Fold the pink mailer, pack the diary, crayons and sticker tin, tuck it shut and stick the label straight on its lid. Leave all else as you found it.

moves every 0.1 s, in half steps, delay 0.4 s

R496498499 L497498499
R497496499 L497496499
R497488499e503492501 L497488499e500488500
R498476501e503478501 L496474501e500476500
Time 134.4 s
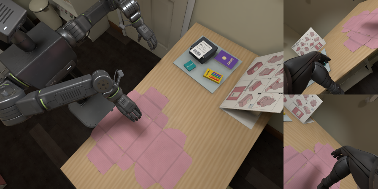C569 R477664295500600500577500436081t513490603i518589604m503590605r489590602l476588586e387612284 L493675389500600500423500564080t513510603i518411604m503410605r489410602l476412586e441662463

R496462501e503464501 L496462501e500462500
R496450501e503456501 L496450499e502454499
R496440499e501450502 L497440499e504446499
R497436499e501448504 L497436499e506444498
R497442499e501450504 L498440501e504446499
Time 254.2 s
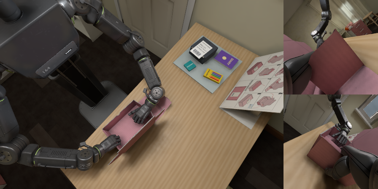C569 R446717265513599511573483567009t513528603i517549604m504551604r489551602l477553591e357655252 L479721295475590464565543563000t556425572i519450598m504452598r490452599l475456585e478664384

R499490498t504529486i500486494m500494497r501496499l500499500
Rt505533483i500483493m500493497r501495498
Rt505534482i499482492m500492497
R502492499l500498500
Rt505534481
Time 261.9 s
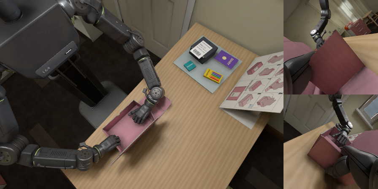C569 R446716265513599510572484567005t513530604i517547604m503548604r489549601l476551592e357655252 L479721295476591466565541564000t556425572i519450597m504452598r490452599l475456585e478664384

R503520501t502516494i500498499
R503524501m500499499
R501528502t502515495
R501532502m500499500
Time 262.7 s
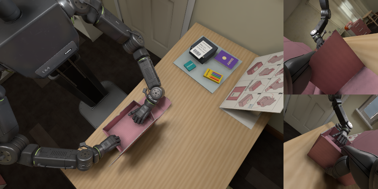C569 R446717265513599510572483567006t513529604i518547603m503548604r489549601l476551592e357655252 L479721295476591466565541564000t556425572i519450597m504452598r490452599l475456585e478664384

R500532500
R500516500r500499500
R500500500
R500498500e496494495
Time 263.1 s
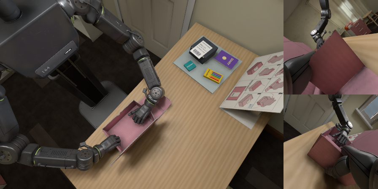C569 R446717265513599510572483567006t513529604i518547603m503548604r489549602l476550592e357655253 L479721295476591466565541564000t556425572i519450597m504452598r490452599l475456585e478664384

Rt502515495r500499500
R503500501
hold
Rr500498499
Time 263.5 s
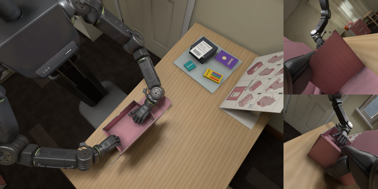C569 R446717265513599510572484567006t512529604i518548604m503548605r489549602l476550592e357655252 L479721295476591466565541564000t556425572i519450597m504452598r490452599l475456585e478664384

Rt502517494i499498499
R503506501t503518494i499497499 L499522498501502502500
R500510500m500498499 L499524496497502503500
R500514500502504499500r500499500 L499524496495502504500
R500518500t503518493i500498499 L499526496494502507500
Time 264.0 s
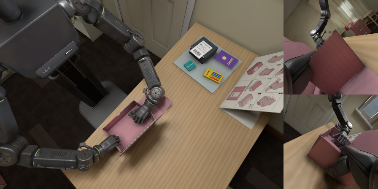C569 R446716265512599511572483567006t512529605i518548604m503548604r489549602l476550592e357654252 L479721295477591466565541564000t556425572i519450597m504452598r490452599l475456585e478664385

R498522501 L499526496
R498526501l500499500
R500530500l501499500 L499526496500502504500
R500534500
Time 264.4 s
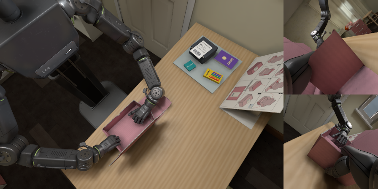C569 R446717265513599511573483567006t512529605i517547604m503547604r489548602l476550592e357654252 L479721295476590464565543562000t556425572i519451597m504453598r490452599l475456585e477664384

R498534501
hold
L498526494
Rr501498499
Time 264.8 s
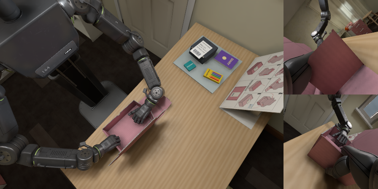C569 R446717265513599510573484567005t512529604i517547603m503547604r489548602l476550592e357654252 L479721295476590463566543562000t556425572i519450597m504453598r490452599l475456585e477664384

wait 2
R498514501t504526488i500493497m501496498
R498498501t503525489
R500496500t501508497i500498499m500499499r500499500l500499500
Rt500499500i500501500m499500500r500501500l500501500
Rt501498500i500502500m499502500l500502500
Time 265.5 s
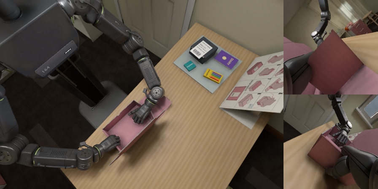C569 R446717265513599510573484566005t512529604i517547603m503547604r490548602l476550592e357655252 L479721295476589462566544562000t556425572i519450597m504453598r490452599l475456585e477664384

Rt501498500i500502500m500502500r500502500l500503500
Rt501499500i500503500m500503500r500503500l500503500
Rt501495500i500506501m500507500r500508500l499506500
Rt501489500i500514502m500513501r500511500l500511500
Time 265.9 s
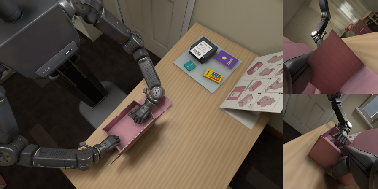C569 R446717265512599511573484566007t511528604i517547603m503548604r490548602l476550592e357654252 L479721295476589462566544562000t556425572i519450597m504452598r490452599l475456585e477665384

Rr500512500l501511500
Ri500508501m500508501l501510499
Ri500503500l502506499
Rl501501500
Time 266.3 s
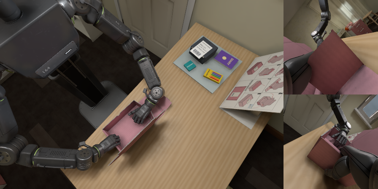C569 R446716266513598512573483566014t512525604i517551604m503551604r490552602l475555592e356654252 L479721295476589462565544562000t556425572i519450597m504452598r490452599l475456585e477664384

hold
hold
R503500497l500499500
R503482497
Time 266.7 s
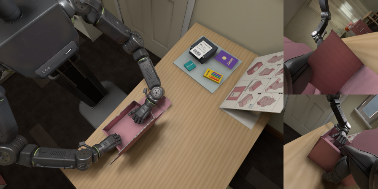C569 R446716266513598512573482566035t512515604i517563605m503563605r490564602l476567591e356654252 L479721295476589462565544562000t556425572i519450597m504452598r490452599l475456585e477664384

R503460497
R502432493502506499500
R499414487501512497500
R497420475502522495500
R495440465502532495500
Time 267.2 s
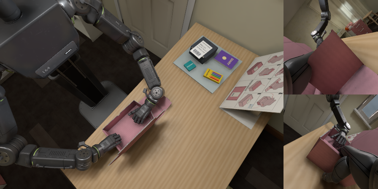C569 R446715266513598512573482566036t512515604i517563605m503563605r490564602l477566592e356654252 L479721295476589462565544562000t556425572i519450597m504452598r490452599l475456585e477664384

R494464462503540492500
R494478457503544492500
R494486457503544490500
R494488457503542492500
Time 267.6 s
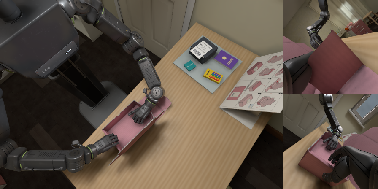C569 R445701264516598510577481561036t512515604i517563605m503563605r490564602l477566592e351649248 L479721295476589462565544562000t556425572i519450597m504452598r490452599l475456585e477664384

R495488459503542490500
R495488459503542490500
R495490459501544491500
R495490461502542493500
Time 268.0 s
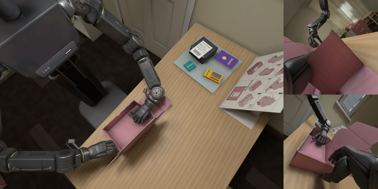C569 R444695256524597506590476536036t512515604i517563605m503563605r490564602l477566592e343645247 L479721295476589462565544562000t556425572i519450597m504452598r490452599l475456585e477664384

R495488461503542490500
R497488458503542490500
R500490457501542487500
R504490455500542485500e487544544
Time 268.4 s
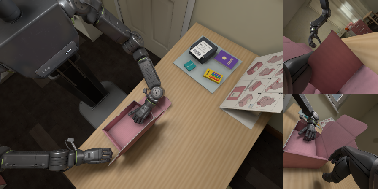C569 R442693249530595501595470511036t512515604i517563605m503563605r490564602l477566592e336644248 L479721295476589462565544562000t556425572i519450597m504452598r490452599l475456585e477664384

R510492455498536477500
R517494457495530472500
R528498461491520465500
R535500465487512462500
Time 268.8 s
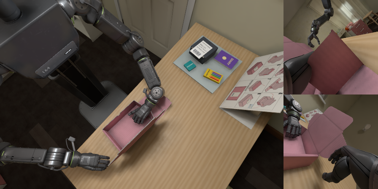C569 R442690242536593494592464486036t512515604i517563605m503563605r490564602l477566592e332649253 L479721295476589462565544562000t556425572i519450597m504452598r490452599l475456585e477664384

R539502468486506458500
R537504475486502460500
R522504500492502473500
R502502527495502487500
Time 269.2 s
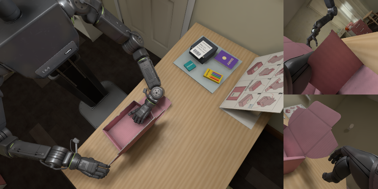C569 R445688235550585484580447473036t512515604i517563605m503563605r490564602l477566592e332657262 L479721295476589462565544562000t556425572i519450597m504452598r490452599l475456585e477664384

R480502549
R466504561
R463508570500506500500
R470510576500512500500
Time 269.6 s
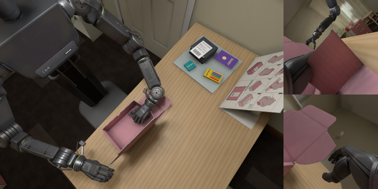C569 R450687232566571477567430476036t512515604i517563605m503563605r490564602l477566592e336664269 L479721295476589462565544562000t556425572i519450597m504452598r490452599l475456585e477664384

R487508576501516502500i502501500
R502506570499514503500
R518500562499502503500
R528496554500488500500
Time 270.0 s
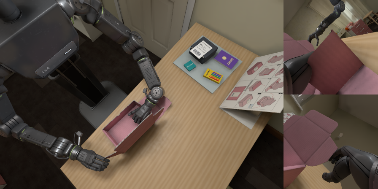C569 R445687242567570476566429475036t512515604i516563605m503563605r490564602l477566592e331668280 L479721295476589462565544562000t556425572i519450597m504453598r490452599l475456585e477664384

R538494543500478500500
R545496532500476500500i501500501
R553496520
R561496513
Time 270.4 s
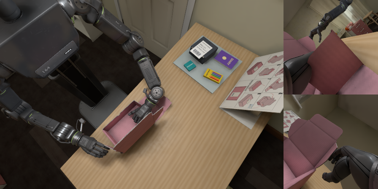C569 R443687255565570471564429471036t512515604i518564605m503563605r490564602l477566592e331674300 L479721295475589462565544562000t556425572i519450598m504452598r490452599l475456585e477664384

R566498504503500501500
R564502498503504501500
R555504491
R539504489499500503500i500502500
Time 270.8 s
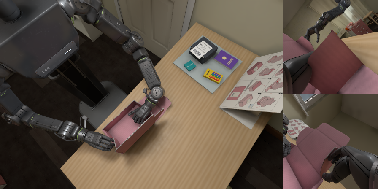C569 R452686262568570479567429479036t512515604i518563606m503563605r490564602l477566592e334674294 L479721295475589462565544562000t556425572i519450598m504452598r490452599l475456585e477664384

R507502495501492514500
R474500506504486526500i500502499m501501500
R456500515506480536500i499501499
R454502520507478540500
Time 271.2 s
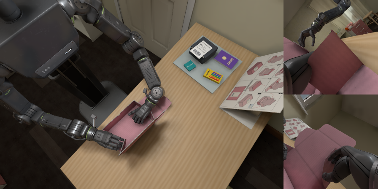C569 R462686263567571478567429477036t512515604i518563606m503563605r490564602l477566592e345677295 L479721295475589462565544562000t556425572i519450598m504452598r490452599l475456585e477664384

R468506528507478540500
R482512535507478540500i500499500
R497518542507478540500
R509522546507476540500 L497522497
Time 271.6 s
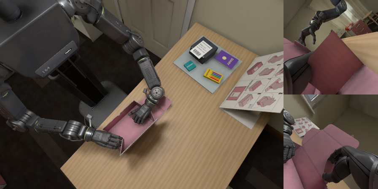C569 R457686265557581485579441483036t512515604i518564605m504563605r490564602l477566592e342675286 L479721295476589462565544562000t556425572i519450598m504452598r490452599l475456585e477664384

R516532545505476541500 L495502498502498506500
R519544542505476541500 L494476502502494506500
R520564529503476540500 L493436509502490506500e519484553
R516582518501476536500 L493400520502486506500e529470574
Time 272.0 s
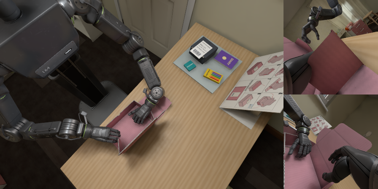C569 R453687271540591493591459491036t512515604i518564605m504564605r490564602l477566592e342670275 L479721295476589462565544562000t556425572i519450598m504452598r490452599l475456585e477664384

R509586507499480530500 L506386543502482506500
R506578500499484524500 L523392560502480506500
R506550498499490513500 L543408576502480506500
L555422584503480507500
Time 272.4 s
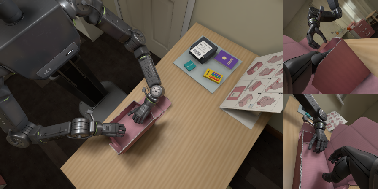C569 R457698278514599500599486505036t512515604i518563605m504564605r490564602l477566592e352669269 L479714295475589463561544565000t556425572i519450597m504449604r490452599l475456585e478664388

R500506500 L560428588504482505500
L559434584504484505500
L541454559503488503500e510454552
Le506474526
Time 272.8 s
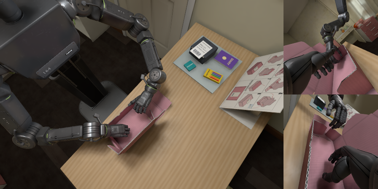C569 R457709278501600501599499514036t512515604i518563605m504564605r490564602l477566592e360668268 L483698304477590462553544572000t556425572i519450597m504449604r490452599l475456585e484656405

hold
L498498501
hold
hold
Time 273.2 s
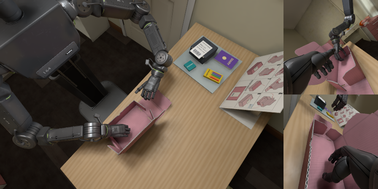C569 R458710279500600500599499515036t512515604i518563605m504564605r490564602l477566592e360668268 L493686319479590461543544579000t556425572i519450597m504449604r490452599l475456585e486646419

hold
R496498501
R493498503
hold
hold
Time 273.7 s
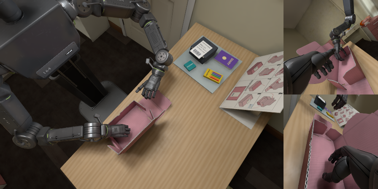C569 R458710278501600500599499515036t512515604i518563605m504564605r490564602l477566592e360668268 L494686319479590461543544579000t556425572i519450597m504449604r490452599l475456585e486645420

hold
hold
hold
hold
hold
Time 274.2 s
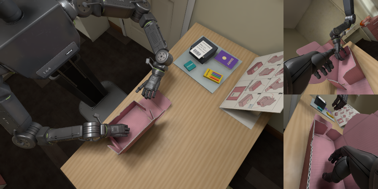C569 R457710279501600500599499515036t512515604i518563605m504564605r490564602l477566592e360668268 L494686319479590461543544579000t556425572i519450597m504449604r490452599l475456585e486645420

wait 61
Lt502503502i500498502
Lt506518512i500490507m500494502r499497501
Lt497546527i500476509m500484504r499488504l500495503
Lt471569530i499468505m499472502r500479505l500478507
Lt453567521i499472500m499470500r500469503l500464503
Lt459546507r501470500l502465498
Lt480522498m500487498r500480499
Lt492510497i499498499r500489498l502489496
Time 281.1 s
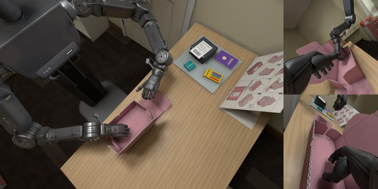C569 R457710279501600500599499515036t512515604i518563605m504564605r490564602l477566592e360668268 L494686319479590461543544579003t560452590i519434606m504439607r489445601l475453587e486645420

Lt496504499
R498510501 L513504512498502501500t496493501i500505501m500506500r500505499l500503502
R497532499 L545514532496506501500t498486501i500509500m500512500r500512500l500508504
R497546499 L571522549493510503500t499487501i500509500m500513500r500512500l500510505
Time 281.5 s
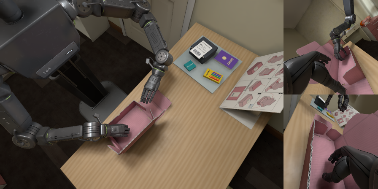C569 R457710279501600500599499515036t512515604i518563605m504564605r490564602l477566592e360668268 L494686319479590461543544579080t517508604i518412604m504412605r490413603l476415588e486645420

R497546499 L585528557493510505500t500492500m500512500r500513500l500511503
R498538501 L587528558493510505500t500497499i500508499m500512500r500512500l500511502
R498528501 L585530557493510505500t500497498i500510500m500512500r500512500l500508500e521500460
R496524500 L575532548494510502500t500492499i500511500m500507500r500505500e529492454
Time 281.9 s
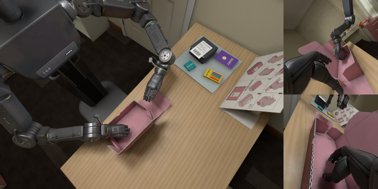C569 R457712279500600501599500515036t512515604i518563605m504564605r490564602l477566592e360669269 L497687321478589461544545578075t513505604i518418606m504416605r490417602l476417589e486645420

R496526500 L559536535496508501500t500489500i500505500m500505500r500505500l500504500e529490454
Rt501507500i500497500m500499500 L534548515t500495500i500505500m500503500e517502455
Rt501513499i500495500m500497500 L508564499t500496500e504518455
R494524500500498500500t501517498i500493500m500497500 L486574480t500499500i500501500m499500500e494528457
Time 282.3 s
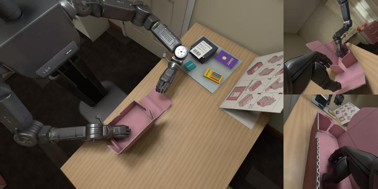C569 R457718279501600500599499515037t512514604i518563605m504563605r490564602l477566592e360669270 L512692332473587458547550573052t512496605i517429605m504432605r490432602l477431592e487647415

L466572464t500493499i500504499m500502499
Rt501515498i500493499 L457560457t500498500i500501500m500501500
Rt501511498i500495499 L460544460t500495500i500503500
R496526500t501508499i500496499m500501500 L471528471t500501500i500499500
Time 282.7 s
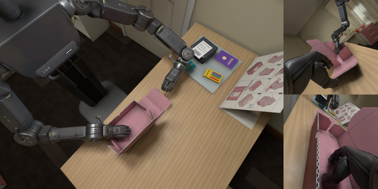C569 R458718279500600500599500515037t512513604i518563605m504563605r490564602l477566592e361669270 L519700336470585457549552570038t513487605i517437606m504437605r490437602l477435592e490647407

Rt501505500i500498500m500502500 L484514482t500501500i500499500m500499500
Rt501504500
Rt501503501i500499501m500502501
Rt501502501 Lt500496500i500505500m500505500r500505500l500504500
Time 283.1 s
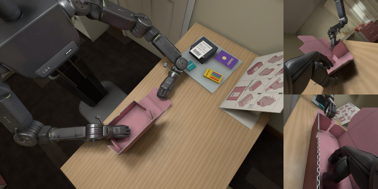C569 R457718279500600500599500515033t512516604i517563605m504560605r490564602l477566592e361669270 L512712329470586458549552570031t513482604i517439605m504438605r490437602l477435592e487653401

Rm500502501 L499500498m500505500
Ri500501500 Lt500496500i500505500r500505500l500504500
Rt500502500 Lt500496500i500505500m500505500r500505500l500505500
Rt500501500 Lt500496500i500505500r500505500l500505500
